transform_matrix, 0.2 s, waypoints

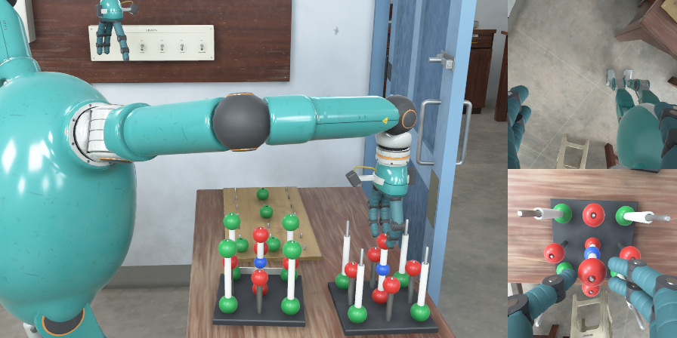R 392 -612 153, -1 -1 -100, 49 87 -1, 32, tips 0 -25 145, 12 24 147, -12 24 147. L 294 326 389, 0 0 -100, 0 -100 0, 126, tips 0 75 145, 12 -74 147, -12 -74 147. Base. Camera -440 -1275 657, 58 74 -34, 79 -61 1
right matrix: -0.874 0.485 -0.006 0.392 0.485 0.874 -0.006 -0.612 0.003 -0.009 -1.000 0.153; gripper: 0.032; thumb: 0.000 -0.025 0.145; index: 0.012 0.024 0.147; middle: -0.012 0.024 0.147
left matrix: 1.000 0.000 0.001 0.294 0.000 -1.000 -0.002 0.326 0.001 0.002 -1.000 0.389; gripper: 0.126; thumb: 0.000 0.075 0.145; index: 0.012 -0.074 0.147; middle: -0.012 -0.074 0.147
base: 0.000 0.000 0.000

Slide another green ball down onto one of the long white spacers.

right matrix: -0.874 0.485 -0.005 0.391 0.485 0.874 -0.006 -0.592 0.002 -0.008 -1.000 0.177; gripper: 0.049; thumb: 0.000 -0.033 0.145; index: 0.012 0.033 0.146; middle: -0.012 0.033 0.147
left matrix: 1.000 0.000 0.002 0.294 0.000 -1.000 -0.002 0.326 0.002 0.002 -1.000 0.389
